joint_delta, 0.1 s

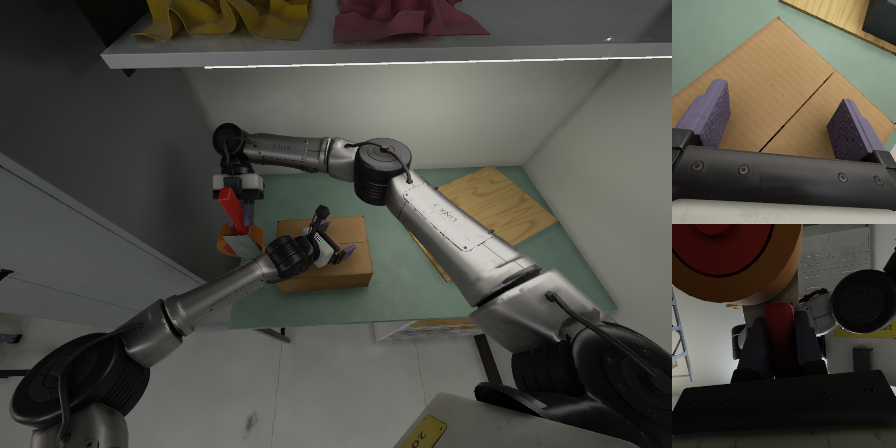R joints 83 16 -87 54 -42 101 76, 564 -44 265, -67 48 -56, -56 -83 -4, 22. L joints 76 5 -103 91 -110 20 6, 444 -227 147, 4 -84 -54, -100 -5 0, 94. Torso joints 382. Base. Camera 214 -43 697, 41 -33 -85, -62 -78 0

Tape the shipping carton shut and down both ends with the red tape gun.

R494524506535496493506478 L495499496499495503502500 T501 B500500500
